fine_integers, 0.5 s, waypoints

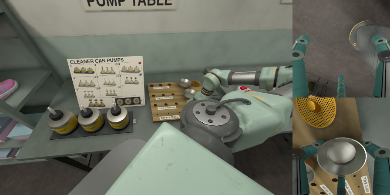R 85 -576 16, 0 0 -100, 7 100 0, 76, tips 0 -49 147, 39 22 146, -38 22 146. L 301 382 189, 0 0 -100, 33 -95 0, 142, tips 0 82 147, 71 -41 147, -71 -41 147. Base. Head -50 48. Camera 72 -61 568, 43 -52 -74, -77 -64 0
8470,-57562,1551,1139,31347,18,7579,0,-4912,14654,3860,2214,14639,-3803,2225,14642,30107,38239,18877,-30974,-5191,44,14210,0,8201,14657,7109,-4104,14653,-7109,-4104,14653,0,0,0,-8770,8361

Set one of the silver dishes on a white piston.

8470,-57562,4351,1158,31431,-14,5509,0,-3678,14552,2360,1416,14342,-2206,1381,14319,30105,38303,18855,-31001,-5143,67,14210,0,8202,14656,7110,-4105,14652,-7109,-4104,14653,-47,-38,-1,-8768,8361
